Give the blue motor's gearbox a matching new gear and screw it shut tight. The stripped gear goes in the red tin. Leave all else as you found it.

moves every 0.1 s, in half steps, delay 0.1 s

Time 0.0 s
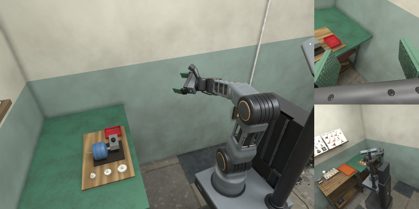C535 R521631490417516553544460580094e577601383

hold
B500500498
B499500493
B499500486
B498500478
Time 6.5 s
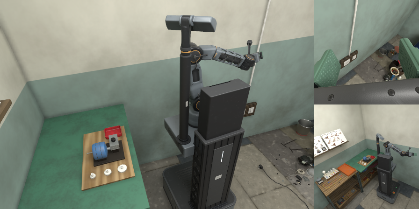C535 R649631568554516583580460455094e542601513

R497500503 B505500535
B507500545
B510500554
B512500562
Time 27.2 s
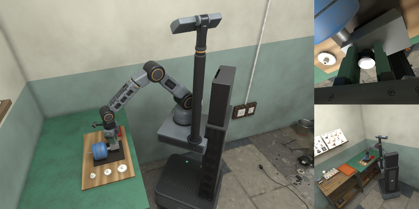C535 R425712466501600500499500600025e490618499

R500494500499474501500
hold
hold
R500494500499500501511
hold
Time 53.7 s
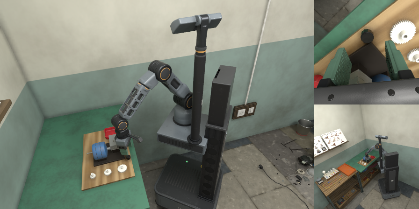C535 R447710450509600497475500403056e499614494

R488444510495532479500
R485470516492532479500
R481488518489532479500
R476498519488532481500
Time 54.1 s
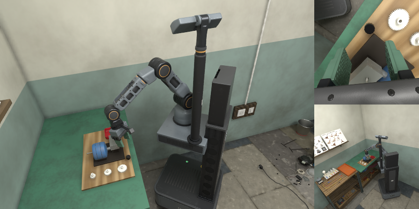C535 R444702452521597490456500410056e498613497

R475502521490532482500
R477500522487532482500
R475500521487532482500
R475500521485532483500
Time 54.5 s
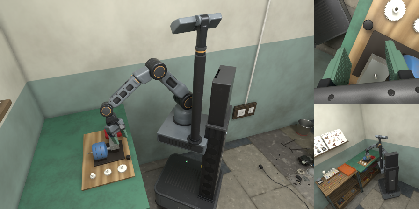C535 R438702457530591473434500425056e491616502

R474500519484530485500
R475500521483530486500
R474498519483532486500
R474498519483532486500
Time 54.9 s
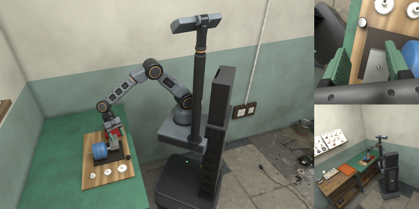C535 R433702461532584455418500442056e487617506

R474498519483532489500
R474500519481532491500
R475498518481530493500
R478500515484524493500
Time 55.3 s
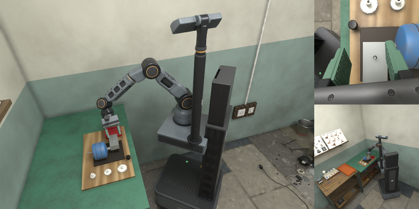C535 R427701465525574438407500463056e485618511

R485498510490516496500
R490500507493510499500
R494500503496506499500
hold
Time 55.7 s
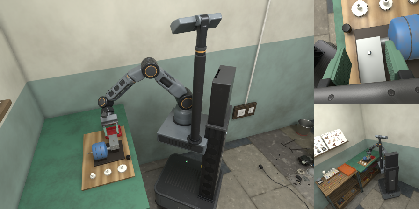C535 R425701467521570431404500471056e484619513

hold
hold
R501514501500500500508
R500528500
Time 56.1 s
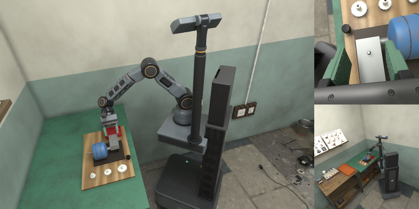C535 R424702467521569431404500472056e484619513

R500536500
R501536499
R503536500
R500532500
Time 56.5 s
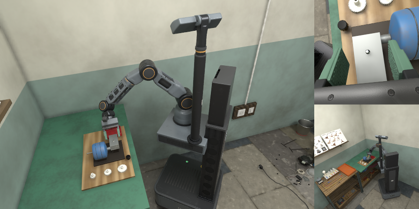C535 R425710467521569431404500472064e480622512

R500520500
R500510500
R500504500
hold
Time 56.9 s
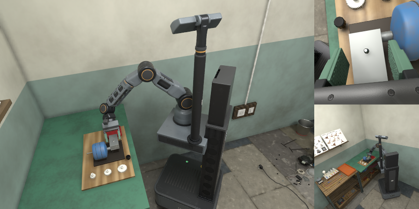C535 R425713467521569431404500472064e479624512

hold
hold
R500500500500500500460
R500500500500500500460
R501500501500500500460
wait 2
R500500500500500500460
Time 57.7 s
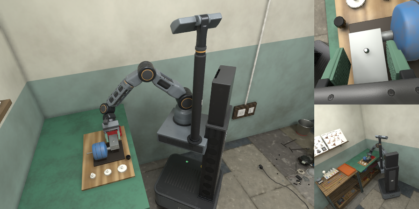C535 R425713467521569431404500472051e479624512

R500500500500498500490
R500500500500498500490
R500492500500500500490
R500478500
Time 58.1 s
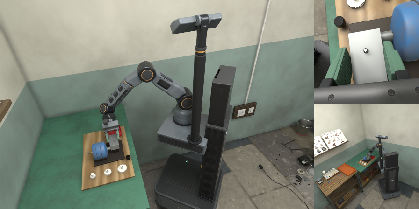C535 R425713467521569431404500471050e479624512

R499458501
R499438504
R484438523500508500500
R461456553500520500500
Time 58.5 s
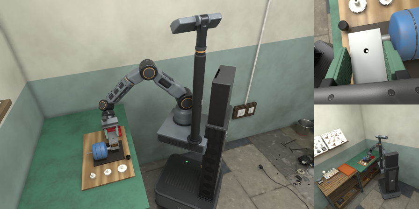C535 R424703468520570431404500472050e483619514

R437484575500530500500
R424504577499534501500
R414518565500536500500
R402528551500538500500
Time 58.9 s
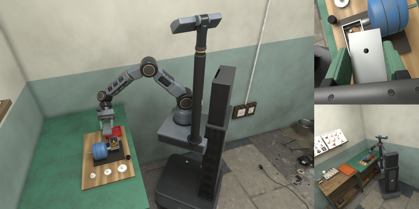C535 R413700480507569428401500490050e481620519

R398536538500538500500
R399542531500538500500
R407552525500534503500
R424568519500528503500
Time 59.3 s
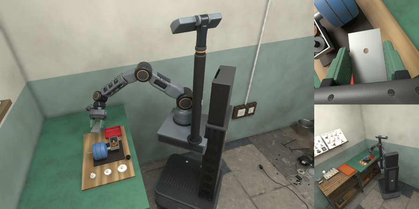C535 R392707490488569429401501517050e472631523

R448578514500520500500
R472580506500510500500
R489568503501504501500
R497548500
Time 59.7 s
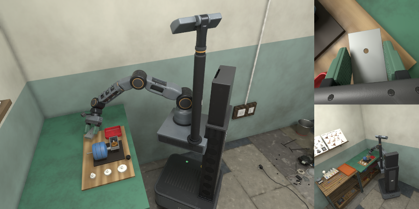C535 R380724493478569431405501531050e463646524

R501528499
hold
hold
R500502500500500500514
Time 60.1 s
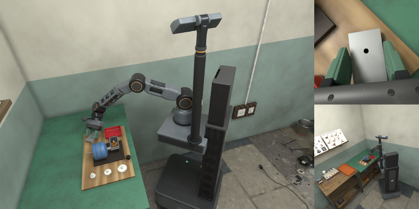C535 R380729493477570432405500532050e462647524

hold
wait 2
R500500500
hold
R500496500
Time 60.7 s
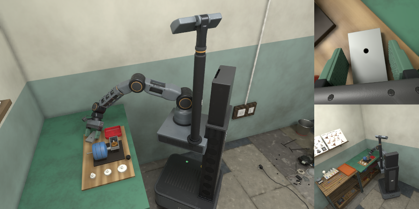C535 R380729493477570432405500532064e462648524

R500482500
R501462501
R501438501
R501418501
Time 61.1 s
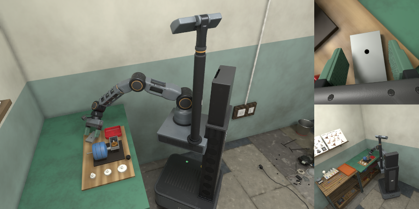C535 R380724493477570432405500532064e464643524

R506408497
R515408490
R533420474
R553436462500498500500
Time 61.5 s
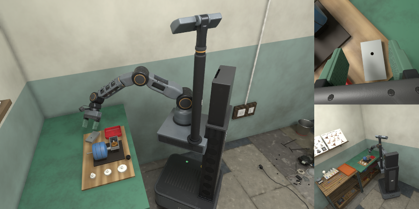C535 R382705492477570432405500532064e472631523

R569460450501496499500
R580480444501496499500
R583496441501496499500
R585502442501496499500
